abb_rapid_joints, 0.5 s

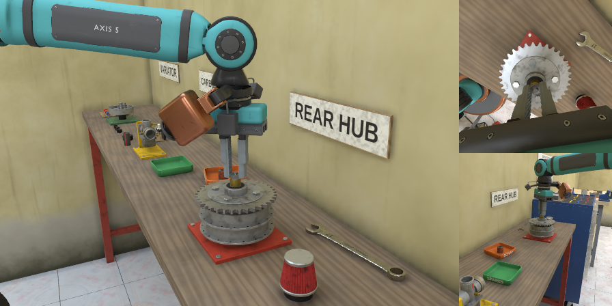R joints 17 -2 101 0 81 105, 613 -167 132, 0 0 -100, 85 -53 1, 16. Camera 421 -840 385, 25 92 -30, 96 -27 -3
MoveAbsJ [16.8,-2.0,100.7,-0.1,80.9,105.1], vmax, fine, tool0;
g_MoveTo 16.1;

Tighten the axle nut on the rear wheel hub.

MoveAbsJ [16.9,-2.0,100.6,-0.1,81.1,134.9], vmax, fine, tool0;
g_MoveTo 0.1;
